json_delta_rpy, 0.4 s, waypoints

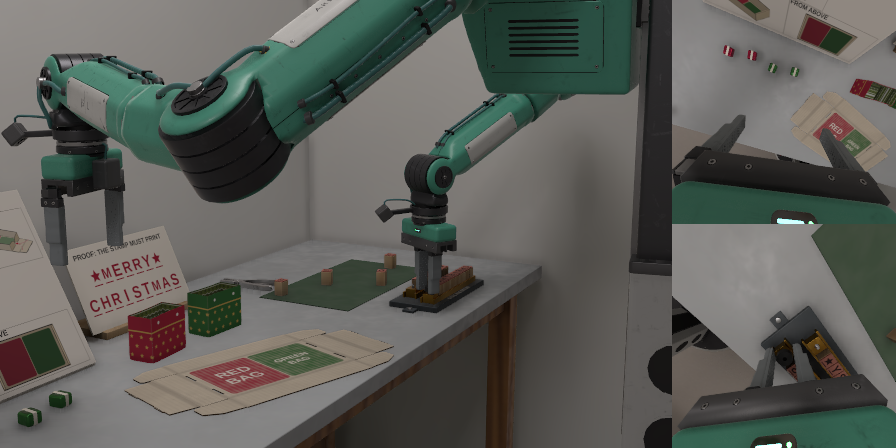R 316 -348 44, 0 0 -100, 78 -62 1, 27. L 593 303 234, 0 0 -100, 0 -100 0, 110. Base. Camera -117 1284 486, 35 -92 -19, -94 -35 -1

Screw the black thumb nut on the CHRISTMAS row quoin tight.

{"right": {"position": {"x": -5.6, "y": 1.9, "z": 0.3}, "rotation": {"roll": 0.1, "pitch": 0.1, "yaw": 40.8}}, "left": {"position": {"x": -0.2, "y": 0.0, "z": 0.3}, "rotation": {"roll": 0.0, "pitch": -0.1, "yaw": 0.0}}}
